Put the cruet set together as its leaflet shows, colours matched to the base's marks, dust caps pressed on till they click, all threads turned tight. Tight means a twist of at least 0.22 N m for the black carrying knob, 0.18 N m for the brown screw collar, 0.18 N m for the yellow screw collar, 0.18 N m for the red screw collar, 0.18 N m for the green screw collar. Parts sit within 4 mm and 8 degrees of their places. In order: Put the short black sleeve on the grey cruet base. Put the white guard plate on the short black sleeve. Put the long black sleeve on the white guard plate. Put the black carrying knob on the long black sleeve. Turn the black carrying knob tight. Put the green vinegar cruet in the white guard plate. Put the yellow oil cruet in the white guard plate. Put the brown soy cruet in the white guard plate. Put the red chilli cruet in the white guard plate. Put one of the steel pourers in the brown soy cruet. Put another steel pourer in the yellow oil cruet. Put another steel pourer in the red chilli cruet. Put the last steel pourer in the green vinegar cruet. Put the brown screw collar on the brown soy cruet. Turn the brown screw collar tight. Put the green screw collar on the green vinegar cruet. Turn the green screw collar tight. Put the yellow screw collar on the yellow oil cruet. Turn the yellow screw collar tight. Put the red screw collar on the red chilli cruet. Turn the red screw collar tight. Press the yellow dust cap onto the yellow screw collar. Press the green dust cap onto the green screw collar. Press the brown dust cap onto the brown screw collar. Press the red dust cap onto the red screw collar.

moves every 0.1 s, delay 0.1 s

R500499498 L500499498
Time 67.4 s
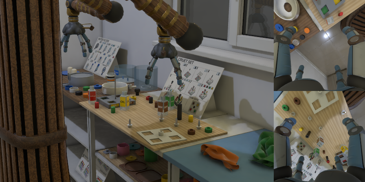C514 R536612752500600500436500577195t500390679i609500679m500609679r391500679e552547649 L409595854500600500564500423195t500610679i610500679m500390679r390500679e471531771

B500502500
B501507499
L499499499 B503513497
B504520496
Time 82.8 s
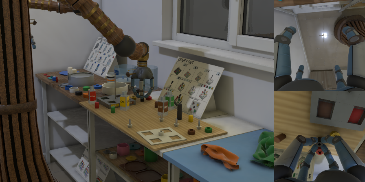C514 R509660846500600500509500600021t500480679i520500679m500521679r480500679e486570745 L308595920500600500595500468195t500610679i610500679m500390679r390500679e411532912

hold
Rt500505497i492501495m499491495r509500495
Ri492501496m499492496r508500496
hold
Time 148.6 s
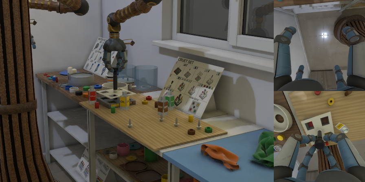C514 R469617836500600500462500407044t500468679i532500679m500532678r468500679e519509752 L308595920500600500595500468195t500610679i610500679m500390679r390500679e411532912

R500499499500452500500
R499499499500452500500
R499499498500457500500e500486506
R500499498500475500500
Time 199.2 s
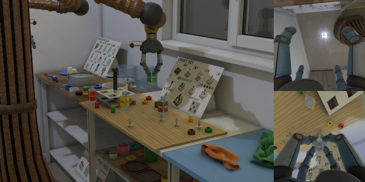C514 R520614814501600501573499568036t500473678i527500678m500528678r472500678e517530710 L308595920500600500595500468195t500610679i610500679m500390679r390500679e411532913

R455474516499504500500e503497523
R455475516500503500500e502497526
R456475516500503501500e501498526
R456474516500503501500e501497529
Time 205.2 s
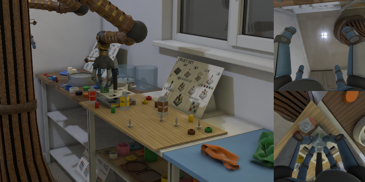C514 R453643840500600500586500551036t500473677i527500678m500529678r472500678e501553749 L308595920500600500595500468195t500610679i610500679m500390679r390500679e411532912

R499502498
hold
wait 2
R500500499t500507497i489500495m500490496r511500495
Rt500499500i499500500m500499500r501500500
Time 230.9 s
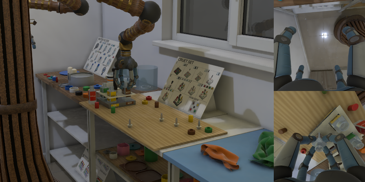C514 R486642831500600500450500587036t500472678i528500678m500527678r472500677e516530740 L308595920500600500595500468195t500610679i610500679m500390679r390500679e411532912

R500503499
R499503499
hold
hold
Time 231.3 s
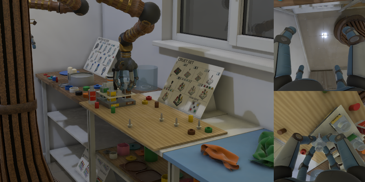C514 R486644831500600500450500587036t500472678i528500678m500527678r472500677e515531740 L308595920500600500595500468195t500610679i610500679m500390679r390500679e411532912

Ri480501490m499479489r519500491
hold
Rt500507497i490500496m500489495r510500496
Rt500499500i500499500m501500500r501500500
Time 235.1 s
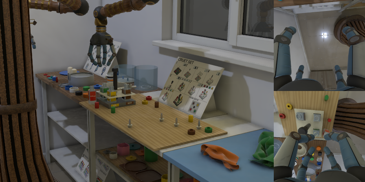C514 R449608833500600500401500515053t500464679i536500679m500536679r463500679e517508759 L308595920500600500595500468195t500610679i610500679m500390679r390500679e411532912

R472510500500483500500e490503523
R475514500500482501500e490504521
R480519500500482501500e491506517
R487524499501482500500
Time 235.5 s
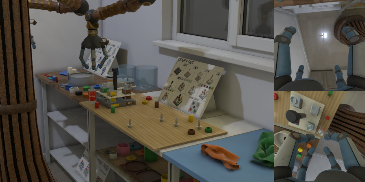C514 R438614834500600499401500487053t500464679i536500679m500536679r463500679e513510769 L308595920500600500595500468195t500610679i610500679m500390679r390500679e411532912

R492528499501486500500
R496532498500492500500
R500529498500497500500
R500521499501499500500
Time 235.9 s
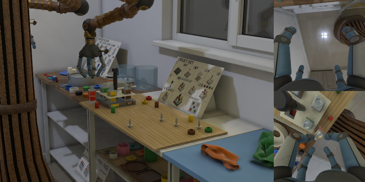C514 R435627834500600499405500469053t500464679i536500679m500536679r463500679e509515774 L308595920500600500595500468195t500610679i610500679m500390679r390500679e411532912

R500513498
R500506498
R500502499
hold
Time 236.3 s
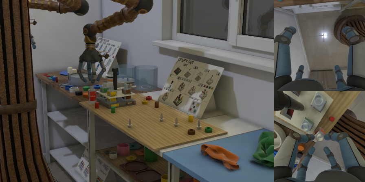C514 R435632834500600500405500469053t500464679i536500679m500536679r463500679e508520773 L308595920500600500595500468195t500610679i610500679m500390679r390500679e411532912

hold
hold
R499502497502500499500i499500500r501500500
R499505496505500498500
R500510495508500496500
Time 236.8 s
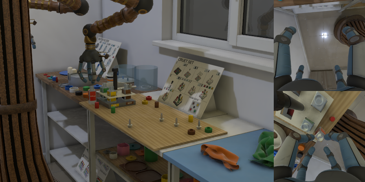C514 R435632834500600500405501469053t500464679i536500679m500536679r463500679e508520773 L308595920500600500595500468195t500610679i610500679m500390679r390500679e411532912

R500514495511501494500
R498520495511501495500e497516494
R498524496508500496500
R499523497505500498500
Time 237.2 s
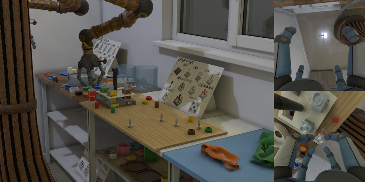C514 R435639833508599515405512471053t500464679i536500679m500536679r464500679e508525770 L308595920500600500595500468195t500610679i610500679m500390679r390500679e411532912

R499518498502500499500
R500511498
R500504499
hold
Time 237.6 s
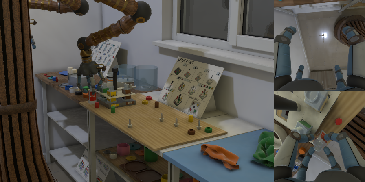C514 R435648833510598518405515471053t500464679i536500679m500536679r464500679e506531769 L308595920500600500595500468195t500610679i610500679m500390679r390500679e411532912

hold
Rt500502500i497500500m500497500r503500500
Rt500505500i495500500m500495500r505500500
Ri495500500r505500500
Rt500505500i494500500m500495500r505500500
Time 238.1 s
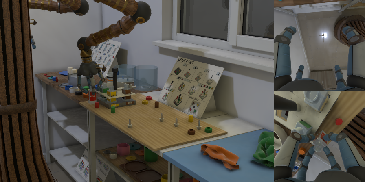C514 R435648833510598518405515471047t500467679i533500679m500533679r467500679e506531769 L308595920500600500595500468195t500610679i610500679m500390679r390500679e411532912

Rt500505500m500495500r505500500
Rt500502499i496500498m500496498r504500498
Rt500506496i489500494m500489494r511500494
Rt500512494i481500490m500481490r519500490
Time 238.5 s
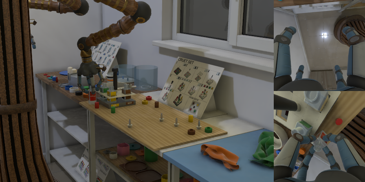C514 R435648833510598518405515471040t500470679i529500679m500530679r470500679e506531769 L308595920500600500595500468195t500610679i610500679m500390679r390500679e411532912

Rt500514493i478500488m500479489r521500489
hold
hold
Rr521500490
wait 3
R499496497
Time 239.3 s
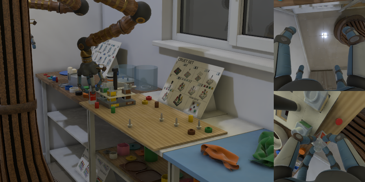C514 R435648833510598518405515471037t500472677i528500678m501528678r472500678e506531769 L308595920500600500595500468195t500610679i610500679m500390679r390500679e411532912

R498495494
R496496490
R495499487
R497501489
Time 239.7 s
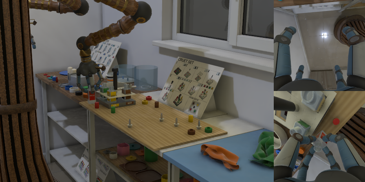C514 R434647830510598518405515471037t500472677i528500678m501528678r472500678e506531768 L308595920500600500595500468195t500610679i610500679m500390679r390500679e411532912

R498503494
R499503497
hold
hold
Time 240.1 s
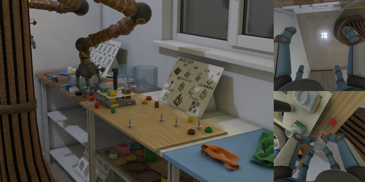C514 R434648828510598518405515471037t500472677i528500678m501528678r472500678e506533767 L308595920500600500595500468195t500610679i610500679m500390679r390500679e411532912

hold
Rt500507497i489500495m500489495r511500495
Rt500500499i499500500m500499500r501500500
Rt500499500i501500500m500501500r499500500
Rt500499500i501500500m500502500r499500500
Rt500498500i502500500m500502500r498500500
Rt500498500i502500500m500502500r498500500
Rt500496499i504500499m500503499r496500499
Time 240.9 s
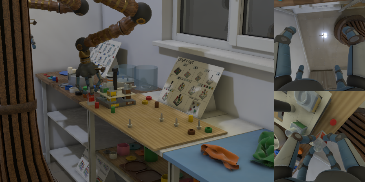C514 R434648828510598518405515471043t500469678i531499679m501531678r469500679e506532767 L308595920500600500595500468195t500610679i610500679m500390679r390500679e411532912

Rt500497500m500503500
Rt500498500i503500500r497500500
Rt500499501i503500501m500502501
Rt500498501m500502501r498500501
Rm500502501
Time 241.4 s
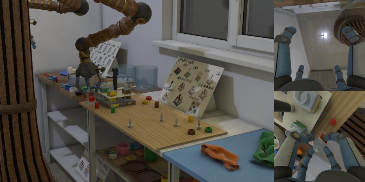C514 R434648828510598518405515471049t500466678i535499678m501534678r465500678e506532767 L308595920500600500595500468195t500610679i610500679m500390679r390500679e411532912

R500500499499500501500
R500500499497500502500r499500500
R500499500494500503500
R501499501490500505500i501500500m499501500
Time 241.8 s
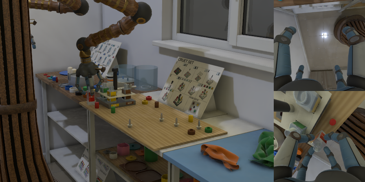C514 R433648828508599515405512471052t500464678i536499679m501536679r464500679e506532767 L308595920500600500595500468195t500610679i610500679m500390679r390500679e411532912

R501499501489500505500t500499500
R500498501492500504500
R500499500495500503500
R500499499
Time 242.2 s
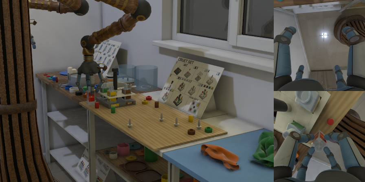C514 R434648828502600503405503470054t500463678i536499679m500536679r464500679e506529771 L308595920500600500595500468195t500610679i610500679m500390679r390500679e411532912

R500499498499500501500
hold
hold
hold
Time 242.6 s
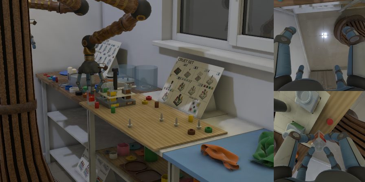C514 R434648828500600500405500470054t500463678i537499679m500537679r464500679e506528771 L308595920500600500595500468195t500610679i610500679m500390679r390500679e411532912

Rt500505500i496501500m500495500r504500500
Rt500510500
Rt500504500i495500500m500495500r504500500
Rt500504500i495500500m500494500r504500500
R499499499t500499500i495500500r504500500
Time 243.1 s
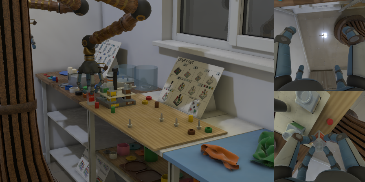C514 R434648828500600500405500470043t500470679i533500679m500532679r467500679e506528771 L308595920500600500595500468195t500610679i610500679m500390679r390500679e411532912

Ri496500500r504500500
Rt500503498i496500498m500495497r504500498
Rt500510496i488500494m500487493r512500494
Rt500515493i480500489m500479488r520500489
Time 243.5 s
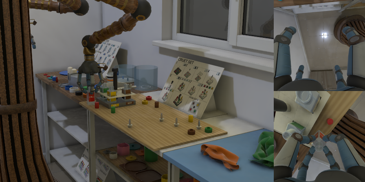C514 R434648828500600500405500470039t500470678i529500678m500528679r470500679e506528772 L308595920500600500595500468195t500610679i610500679m500390679r390500679e411532912

Rt500516493i479500489m500478489r521500489
Rt500515493m500479489
hold
R500494499i481500490
R500486499
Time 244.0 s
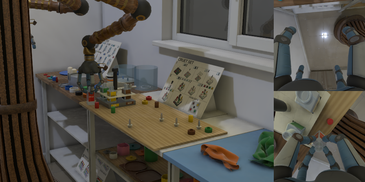C514 R434648828500600500405500470036t500472678i527500677m500527678r471500678e506528772 L308595920500600500595500468195t500610679i610500679m500390679r390500679e411532912

R500474498500499500500e506481503
R500459498500498500500
R501449500500497500500
R504446502500496500500
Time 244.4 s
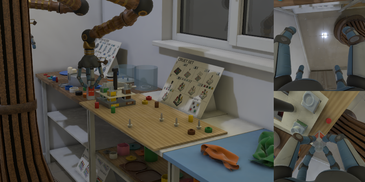C514 R434639828500600500405500469036t500472678i527500677m500527678r471500678e509521772 L308595920500600500595500468195t500610679i610500679m500390679r390500679e411532912

R509447505500496500500e509463499
R515449508499497500500e509462497
R521453511499497500500e509462494
R526457514500497500500
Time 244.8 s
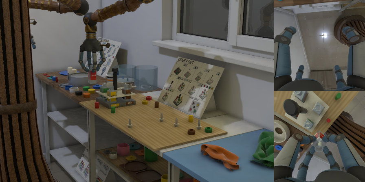C514 R438613831500600500407500464036t500472678i527500677m500527678r471500677e513505770 L308595920500600500595500468195t500610679i610500679m500390679r390500679e411532912

R531461517500497500500
R536465520499497500500
R537472521500497500500e504479492
R537479521500497500500e503486494
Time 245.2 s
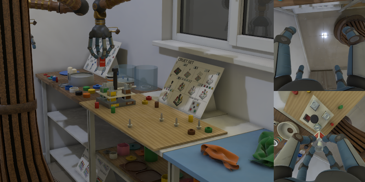C514 R452596839500600500409500459036t500472678i527500677m500527678r471500677e517491765 L308595920500600500595500468195t500610679i610500679m500390679r390500679e411532912

R534488519500497500500e501492497
R529498516
R525510513500498499500
R520522510501498499500
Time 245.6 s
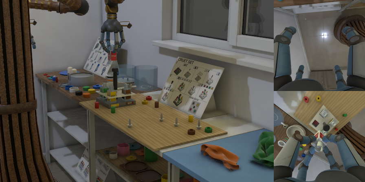C514 R467591848499600500410499456036t500472678i527500677m500527678r471500677e518487763 L308595920500600500595500468195t500610679i610500679m500390679r390500679e411532912

R513533507501498500500e497521506
R508541503501498500500e496524507
R503547501501498499500t500515492m500480490r520501490e494529509
R501550499501498499500e493532508
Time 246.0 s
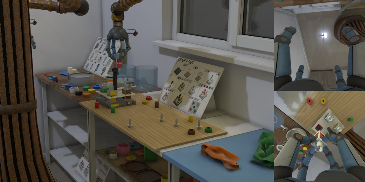C514 R474605852499600499412499453036t500472678i527500677m500527678r471500677e517496765 L308595920500600500595500468195t500610679i610500679m500390679r390500679e411532912

R499546498e493531506
R498536498e494524504
R499523497
R500510498
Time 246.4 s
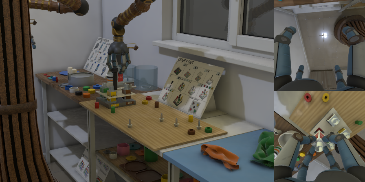C514 R474624852499600499413499451036t500472678i527500677m500527678r471500677e514508768 L308595920500600500595500468195t500610679i610500679m500390679r390500679e411532912

R499503498
hold
hold
hold
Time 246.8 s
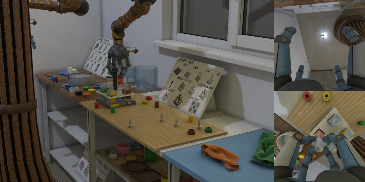C514 R474628852500600500413500451036t500472678i527500677m500527678r471500677e513510768 L308595920500600500595500468195t500610679i610500679m500390679r390500679e411532912

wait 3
R500501498
R500503498
R500504499
R501504499
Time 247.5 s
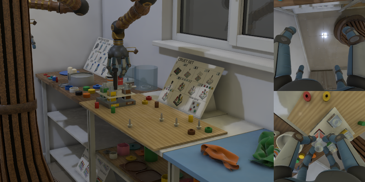C514 R474629852500600500413500451036t500472678i527500677m500527678r471500677e513511768 L308595920500600500595500468195t500610679i610500679m500390679r390500679e411532912

R501504499
R500504498
R499504498
R499503499
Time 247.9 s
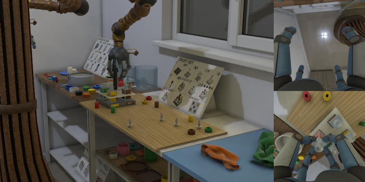C514 R474632852500600500413500451036t500472678i527500677m500527678r471500677e513512768 L308595920500600500595500468195t500610679i610500679m500390679r390500679e411532912

R499503499
R500504499
R500504499
R499504498
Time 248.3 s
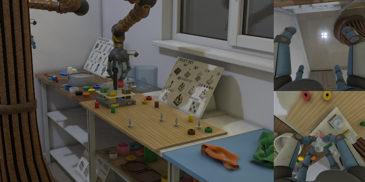C514 R474634852500600500413500451036t500472678i527500677m500527678r471500677e512514768 L308595920500600500595500468195t500610679i610500679m500390679r390500679e411532912

R499504498
R500504498
R500504499
R500504499
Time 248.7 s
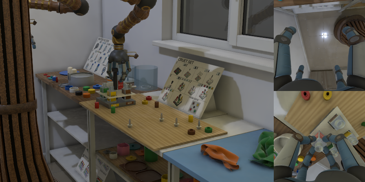C514 R474636852500600500413500451036t500472678i527500677m500527678r471500677e512515768 L308595920500600500595500468195t500610679i610500679m500390679r390500679e411532912

R499504498
R499504498
R500504499e497503505
R500504499e497501506
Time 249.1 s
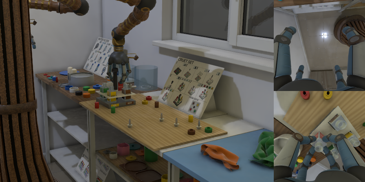C514 R474639852500600500413500451036t500472678i527500677m500527678r471500677e511517768 L308595920500600500595500468195t500610679i610500679m500390679r390500679e411532912

R499504498
R499503498
R500503499
R500503499
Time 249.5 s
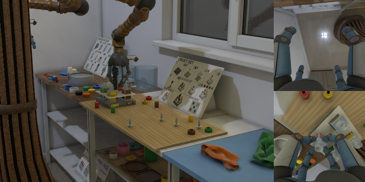C514 R474641852500600500413500451036t500472678i527500677m500527678r471500677e511517769 L308595920500600500595500468195t500610679i610500679m500390679r390500679e411532912

R499503498
R499503498
R499503499
R500503499
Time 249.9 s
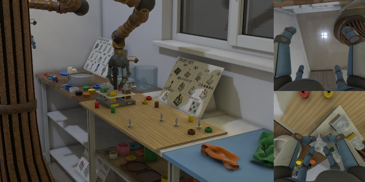C514 R474642852500600500413500451036t500472678i527500677m500527678r471500677e510519769 L308595920500600500595500468195t500610679i610500679m500390679r390500679e411532912

hold
R500500498
hold
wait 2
Rt500508496i490500495m500489495r510501495
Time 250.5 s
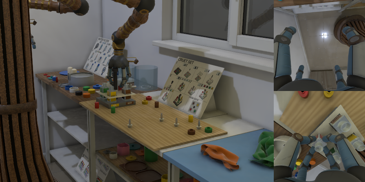C514 R474644852500600500413500451036t500472678i527500677m500527678r471500677e510520770 L308595920500600500595500468195t500610679i610500679m500390679r390500679e411532912

Rt500499500i499500500m500499500r501500500
Ri501500500m500501500r499500500
Rt500499500i501500500m500501500r499500500
Rt500499499i502500499m500502499r498500499
Rt500498499i502500499m500502499r498500499
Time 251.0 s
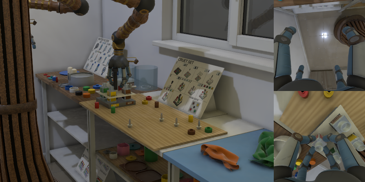C514 R474644852500600500413500451040t500470678i529500678m500530679r469500678e510520770 L308595920500600500595500468195t500610679i610500679m500390679r390500679e411532912

Rt500496500i504500500m500504500r496500500
Rt500497500i503500500m500503500r498500500
Rt500497501i504500501m500504501r498500501
Rr498500501
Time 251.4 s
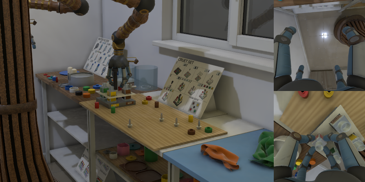C514 R474644852500600500413500451047t500466678i532500678m500533678r466500678e510520770 L308595920500600500595500468195t500610679i610500679m500390679r390500679e411532912

Rt500498501i503500501
hold
Rm500501500
hold
R500495499m500501500r499500500
R500487499
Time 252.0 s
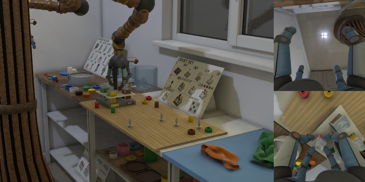C514 R474644852500600500413500451052t500464679i536500678m500536679r465500678e510520770 L308595920500600500595500468195t500610679i610500679m500390679r390500679e411532912

R500474499
R499460499e508476497
R499451498e509469497
R500449497e509470494
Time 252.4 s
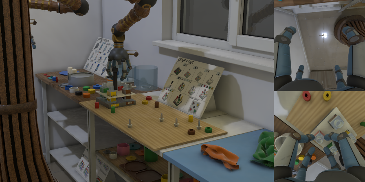C514 R474633852500600501413500451052t500464679i536500679m500536679r464500678e513513768 L308595920500600500595500468195t500610679i610500679m500390679r390500679e411532912

R502453494e508471493
R505460489
R509469484
R511477479
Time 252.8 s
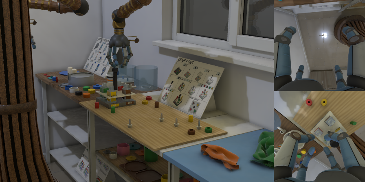C514 R476613850501600501413501451052t500464679i536500679m500536679r464500679e517499763 L308595920500600500595500468195t500610679i610500679m500390679r390500679e411532912

R515485473
R518493467e510491469
R521501462e509493467
R524509459e508498464
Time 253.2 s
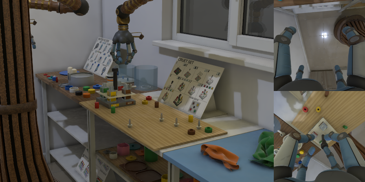C514 R483606837500600501413501451052t500464679i536500679m500536679r464500679e522494751 L308595920500600500595500468195t500610679i610500679m500390679r390500679e411532912

R524515457e507504460
R525518456e505505461
R525519456e503505462
R525519455e502504460
